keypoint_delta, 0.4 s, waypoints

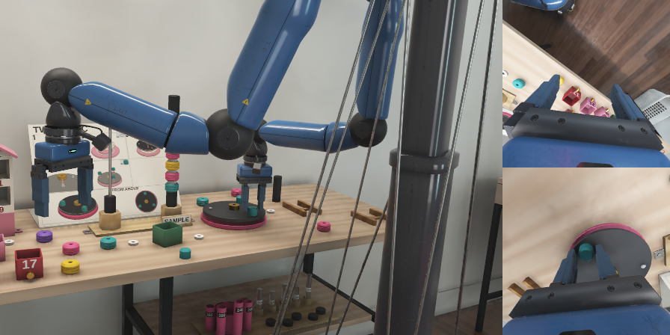R 29 451 1562, 0 100 0, -97 0 -24, 36. L -346 314 1034, 0 100 0, -51 0 -86, 94. Base. Camera 1273, 1 21 98, 100 -6 0

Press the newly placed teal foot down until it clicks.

R500488500500499500500499500 B500500500
